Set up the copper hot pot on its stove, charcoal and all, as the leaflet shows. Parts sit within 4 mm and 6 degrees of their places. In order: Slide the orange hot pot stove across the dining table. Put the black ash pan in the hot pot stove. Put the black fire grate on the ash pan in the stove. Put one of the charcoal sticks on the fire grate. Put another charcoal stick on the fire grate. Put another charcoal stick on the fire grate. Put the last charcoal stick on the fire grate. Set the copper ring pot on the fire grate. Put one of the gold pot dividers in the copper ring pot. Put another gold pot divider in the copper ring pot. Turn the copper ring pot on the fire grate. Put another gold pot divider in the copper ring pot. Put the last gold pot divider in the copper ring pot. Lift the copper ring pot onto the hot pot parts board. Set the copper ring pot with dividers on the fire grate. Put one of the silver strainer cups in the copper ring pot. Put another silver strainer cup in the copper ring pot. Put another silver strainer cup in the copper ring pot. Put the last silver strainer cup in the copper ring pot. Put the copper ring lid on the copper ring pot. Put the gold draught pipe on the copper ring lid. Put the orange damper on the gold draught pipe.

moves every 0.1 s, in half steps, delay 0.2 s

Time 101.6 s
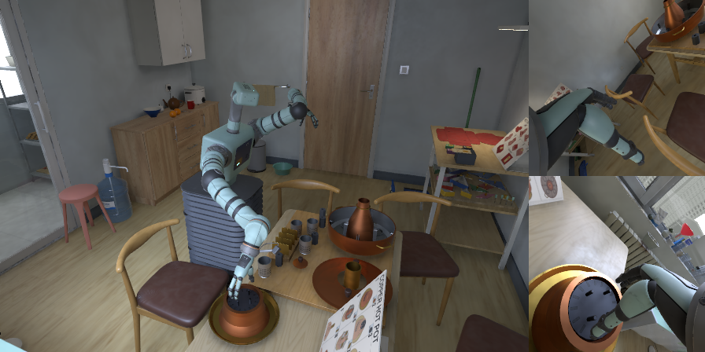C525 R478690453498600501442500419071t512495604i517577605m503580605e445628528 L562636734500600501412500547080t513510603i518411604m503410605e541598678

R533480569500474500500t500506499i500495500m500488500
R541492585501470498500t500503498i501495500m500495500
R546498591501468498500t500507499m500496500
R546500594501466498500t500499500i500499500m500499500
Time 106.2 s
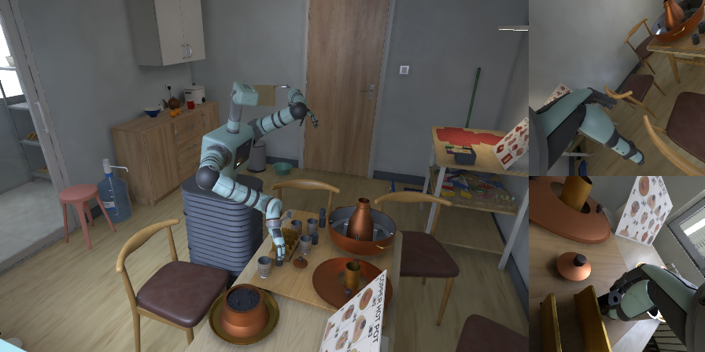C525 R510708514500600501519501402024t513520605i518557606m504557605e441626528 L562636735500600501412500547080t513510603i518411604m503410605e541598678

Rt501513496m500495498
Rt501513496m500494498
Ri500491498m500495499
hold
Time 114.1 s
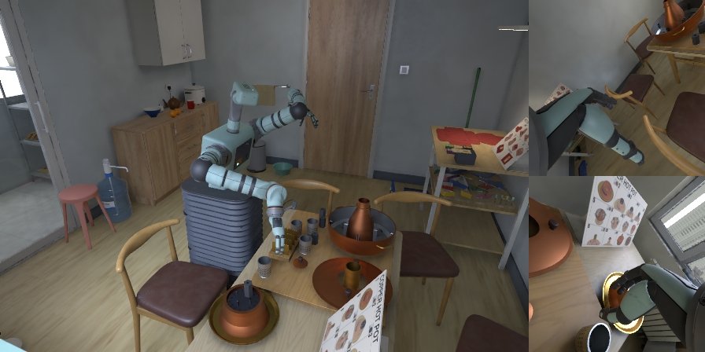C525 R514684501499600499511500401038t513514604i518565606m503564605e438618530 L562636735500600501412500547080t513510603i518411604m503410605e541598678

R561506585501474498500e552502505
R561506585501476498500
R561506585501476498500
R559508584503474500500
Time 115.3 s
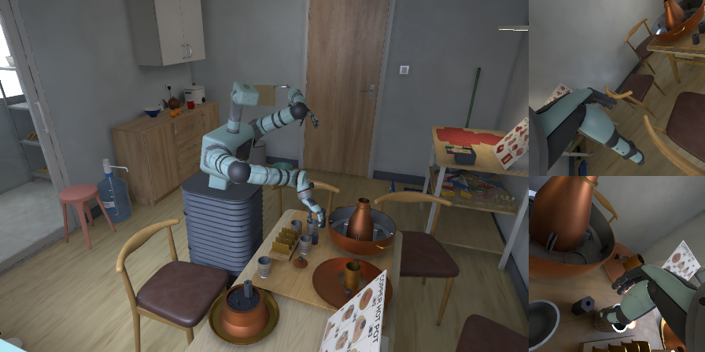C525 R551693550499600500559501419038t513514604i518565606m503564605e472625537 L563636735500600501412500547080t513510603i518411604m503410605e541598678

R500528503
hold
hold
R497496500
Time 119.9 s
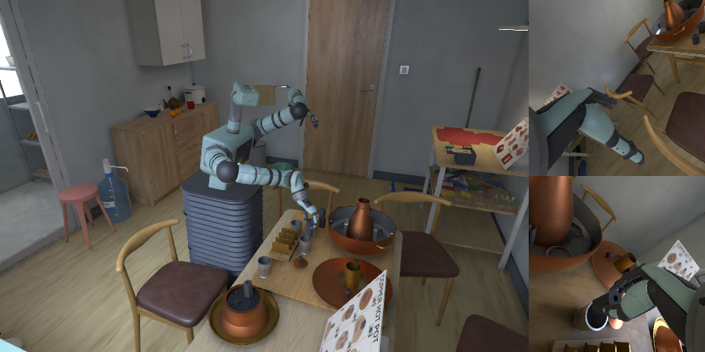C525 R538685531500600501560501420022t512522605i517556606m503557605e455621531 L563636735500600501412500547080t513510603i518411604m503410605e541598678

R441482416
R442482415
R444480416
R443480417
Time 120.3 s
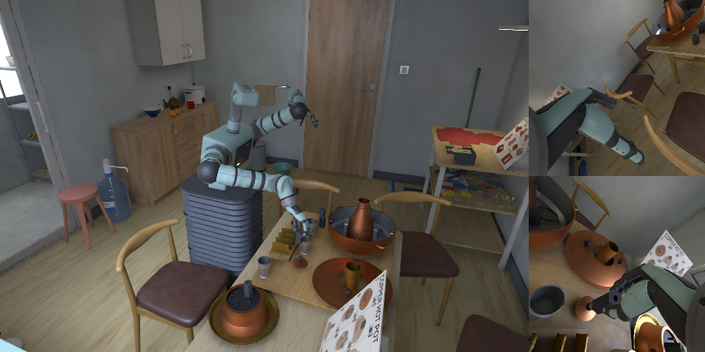C525 R527682514500600501561501421022t512522605i517556606m503557605e440619529 L562636735500600501412500547080t513510603i518411604m503410605e541598678

R443480417
R441482416498498499500
R441482416
R441480416
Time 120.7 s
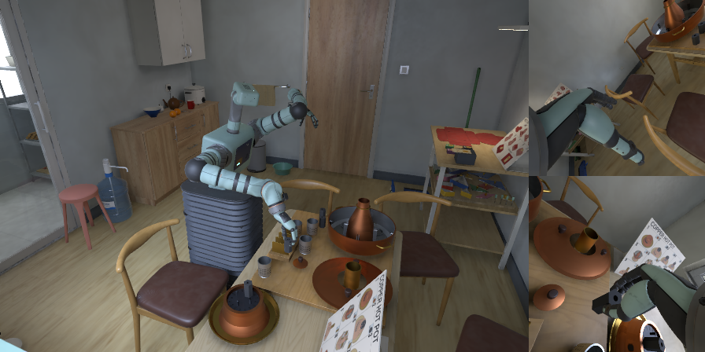C525 R513678492500600501562500421022t512522605i517556606m503557605e429618530 L562636735500600501412500547080t513510603i518411604m503410605e541598678

R443480417
R443480417
R443480417499498502500
R443480417e511500499
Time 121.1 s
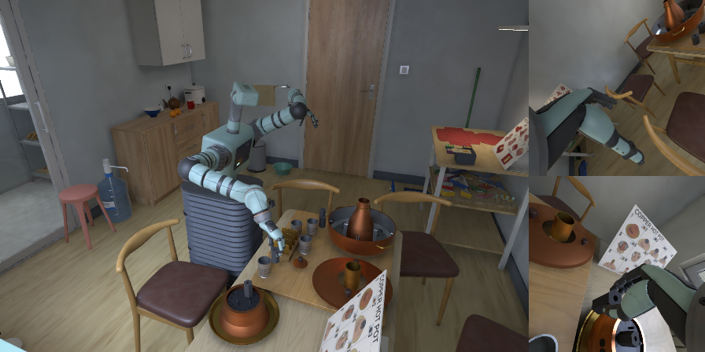C525 R502675476500600501562500422022t512522605i517556606m503557605e424618531 L562636735500600501412500547080t513510603i518411604m503410605e541598678

R443480417t503514496
R444480419
R450494431
R460508447497498500500
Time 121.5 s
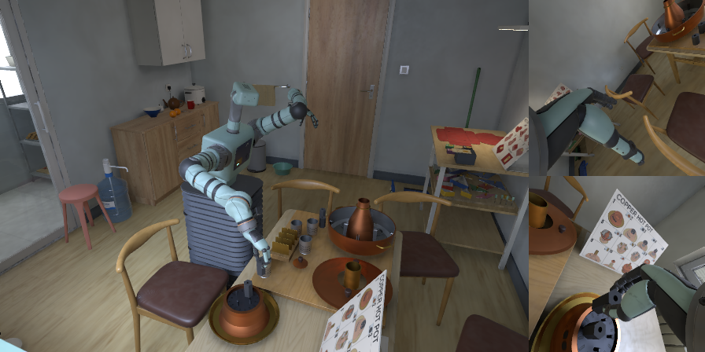C525 R488671455500600501563501422022t513522604i517556606m503557605e427619530 L562636735500600501412500547080t513510603i518411604m503410605e541598678

R476534466
R488554486
R494554498
R498542503
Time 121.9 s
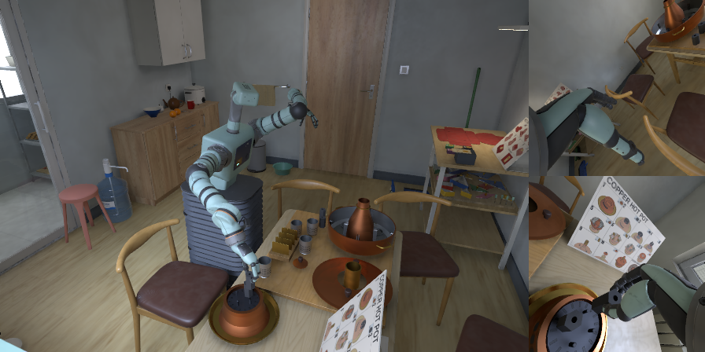C525 R484679448500600500564500423022t513522604i517556606m503557605e432625528 L562636734500600501412500547080t513510603i518411604m503410605e541598678

R499520504
hold
hold
hold
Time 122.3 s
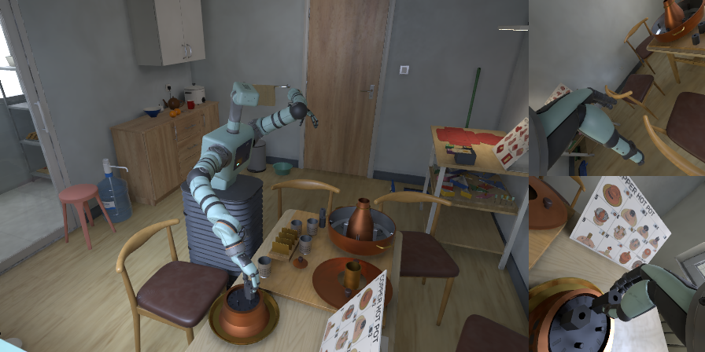C525 R484685448500600500563500423022t513522604i517556606m503557605e433627528 L562636734500600501412500547080t513510603i518411604m503410605e541598678

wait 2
R499496504
hold
R499494504
hold
Rt501514496
R498502503501502498500
R498512503
R498518503501502498500
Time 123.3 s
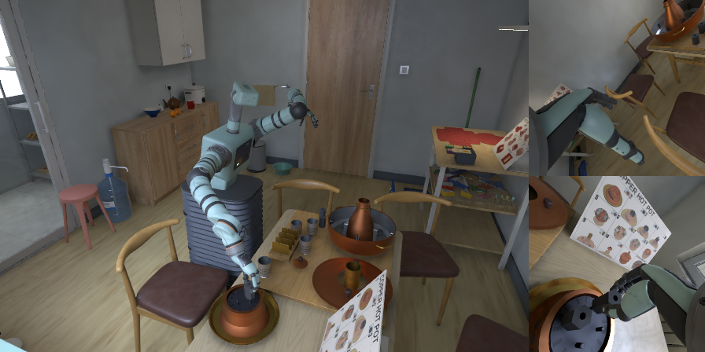C525 R483686448500600500563500422022t513522604i517556606m503557605e433627528 L562636735500600501412500547080t513510603i518411604m503410605e541598678

R498522503
R498522503
R498518503
R498512503
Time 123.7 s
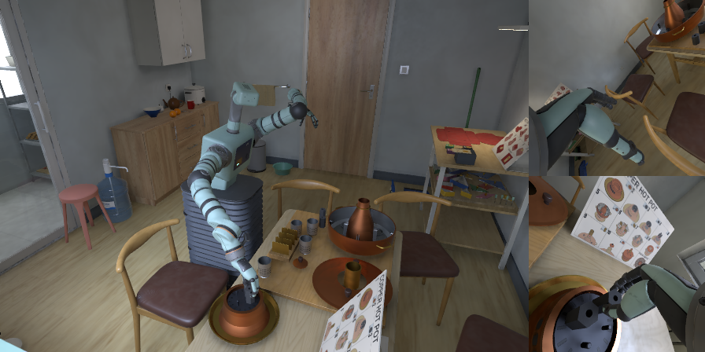C525 R483692448501600501562500422022t513522604i517556606m503557605e433630528 L562636734500600501412500547080t513510603i518411604m503410605e541598678

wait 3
Rt500510498i500492498m500497499
Rt500504500i500497500m500499500
Rt500499500i500501500m500501500
Rt500499500i500501500m500502500
Rt500498500i500502500m500502500
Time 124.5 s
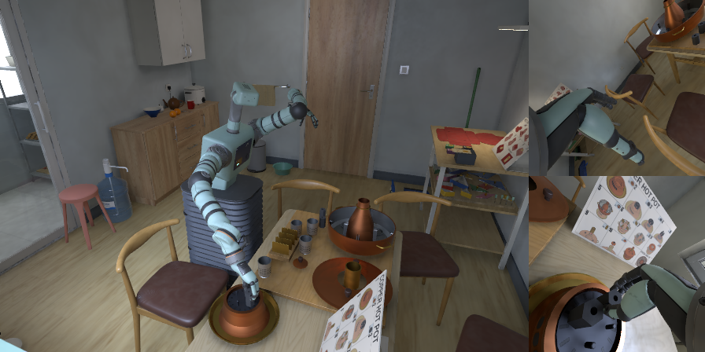C525 R483693448501600501562500422025t513520605i518557606m503558605e434631528 L562636735500600501412500547080t513510603i518411604m503410605e541598678

Rt500498500i500502500m500503500
Rt500495500i500507500m500506500
Rt500495499m500505500
hold
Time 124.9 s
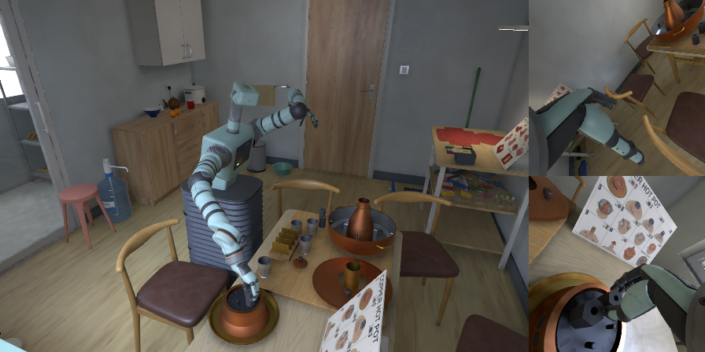C525 R483693448501600501562500422033t512517605i518562606m503563605e434631528 L562636734500600501412500547080t513510603i518411604m503410605e541598678

Rt500498500i500502499
hold
hold
R500492503
R500474503
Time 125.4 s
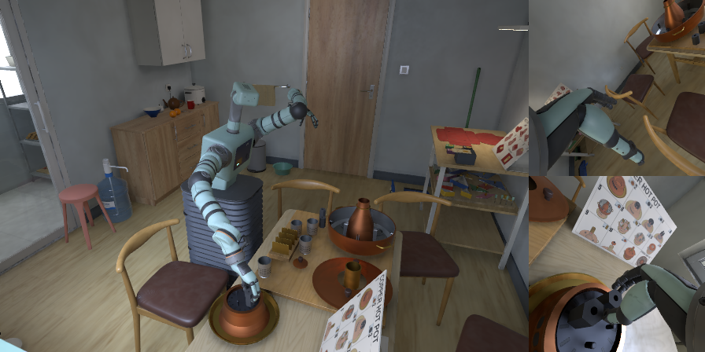C525 R483693448501600501562500422038t512514604i518565605m503565605e434631528 L562636735500600501412500547080t513510603i518411604m503410605e541598678

R501452506
R503434512
R510432523500496500500
R525452550500488500500
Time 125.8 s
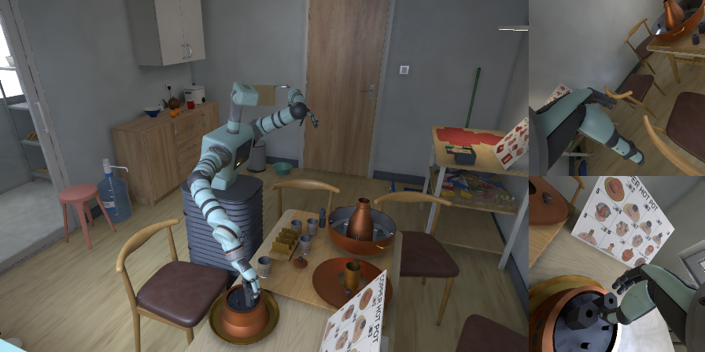C525 R484685449501600501562500422038t512514605i518565605m503565605e432627528 L562636734500600501412500547080t513510603i518411604m503410605e541598678

R542476576500480500500
R553490594500476500500
R560496605500472500500
R562498609500472500500
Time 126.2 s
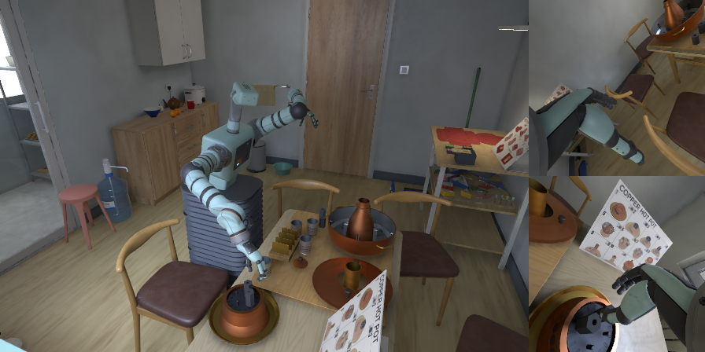C525 R491679460500600500570500429038t512514605i518565605m503565605e424620530 L562636735500600501412500547080t513510603i518411604m503410605e541598678

R562500609503472500500e500488503
R562502609503472500500
R564500610503472500500
R564502610503470500500
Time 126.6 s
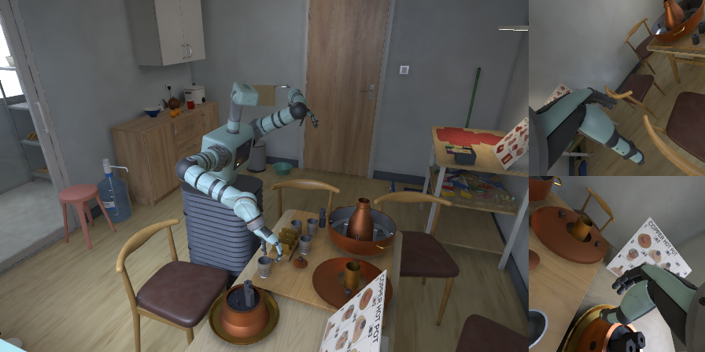C525 R506679486500600500585500447038t512514605i518565605m503565605e422617531 L562636735500600501412500547080t513510603i518411604m503410605e541598678

R564500610500470500500
R564500610500472500500
R564500610503472500500
R562500609503472500500e549504495
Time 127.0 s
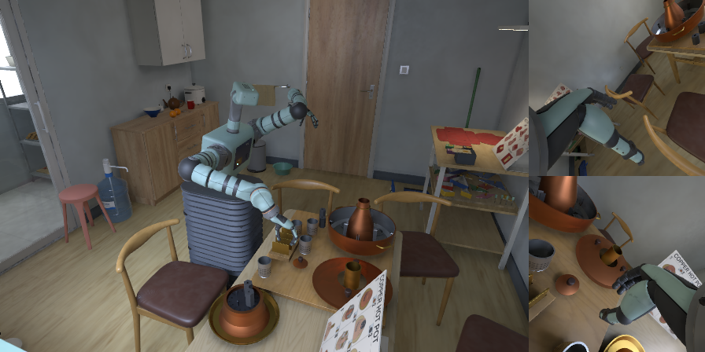C525 R520680510500600500594500466038t512514605i518565605m503565605e428618530 L562636735500600501412500547080t513510603i518411604m503410605e541598678

R561500608500472500500e561504497
R562500609500472500500e562508498
R563498607501472498500e570510501
R562500606501472498500
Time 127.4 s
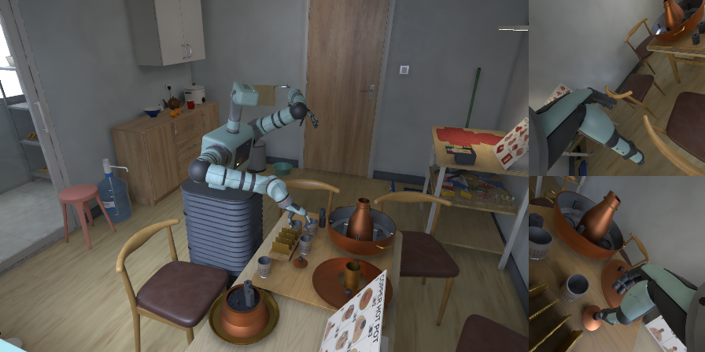C525 R535681534500600500599500487038t512514605i518565605m503565605e440619529 L562636735500600501412500547080t513510603i518411604m503410605e541598678

R559500607500472500500
R559500607500472500500
R562500606501472498500
R563500607501472498500
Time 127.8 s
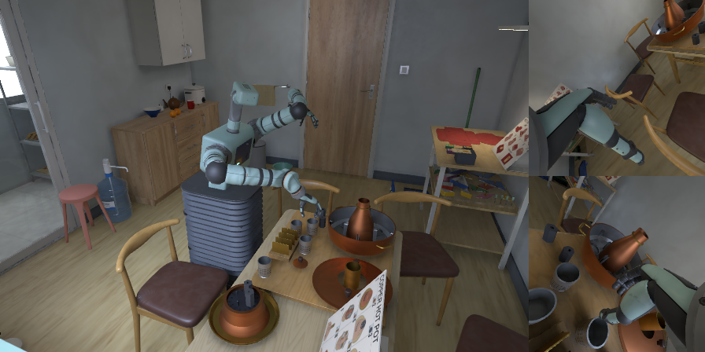C525 R547681554499600500600501506038t512514605i518565605m503565605e457622532 L563636735500600501412500547080t513510603i518411604m503410605e541598678

R559500604501474498500e586508536
R550508589501478498500e577514537
R539518568500480497500e560524531
R522526540
